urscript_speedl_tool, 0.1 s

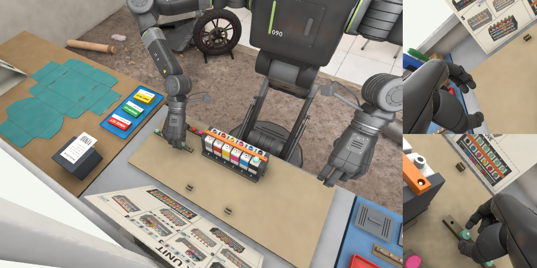R -131 734 457, 0 100 -1, -25 -1 -97, 11, tips 15 28 124, 16 65 126, 6 44 74, -10 40 66, -21 39 59. L 281 568 255, 0 100 0, 54 0 84, 40, tips 15 -19 124, 24 -74 125, 6 -74 125, -10 -41 66, -22 -39 59. Base. Camera 772, -7 83 56, 100 8 0

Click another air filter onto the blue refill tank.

speedl(in_tool([0.001, 0.003, 0.015, 0.00, 0.00, 0.00]), a=5) # right
rq_move(244) # right
set_thumb([-0.001, 0.025, 0.000]) # right
set_index([0.001, -0.030, 0.000]) # right
set_middle([0.000, 0.000, 0.000]) # right
set_ring([0.000, 0.000, 0.000]) # right
set_little([0.000, 0.000, 0.000]) # right
speedl(in_tool([0.000, 0.000, 0.000, 0.00, 0.00, 0.00]), a=5) # left
rq_move(149) # left
set_thumb([0.000, 0.000, 0.000]) # left
set_index([0.000, 0.000, 0.000]) # left
set_middle([0.000, 0.000, 0.000]) # left
set_ring([0.000, 0.000, 0.000]) # left
set_little([0.000, 0.000, 0.000]) # left
set_base([0.000, 0.000, 0.00])
